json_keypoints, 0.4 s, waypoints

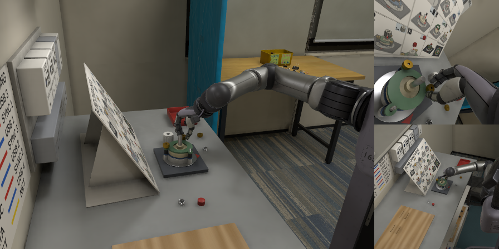R 370 -478 79, 3 -12 -99, 21 -97 12, 17, tips 12 23 105, 20 53 105, 5 53 106, -8 36 47. Base. Camera 872 263 546, -51 -74 -43, -83 56 4
{"arm": {"points": [366.8, -464.5, 198.6, 366.0, -460.2, 77.2, 373.9, -496.4, 81.6], "thumb": [11.6, 23.3, 104.7], "index": [20.1, 53.4, 105.2], "middle": [5.0, 53.0, 106.0], "ring": [-8.1, 35.7, 47.2]}, "base": [0.0, 0.0, 0.000]}

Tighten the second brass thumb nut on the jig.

{"arm": {"points": [355.1, -471.9, 203.5, 346.6, -467.4, 81.6, 387.6, -489.7, 86.9], "thumb": [11.6, 18.9, 103.8], "index": [20.1, 58.8, 105.1], "middle": [5.0, 59.5, 105.0], "ring": [-8.1, 33.8, 54.0]}}
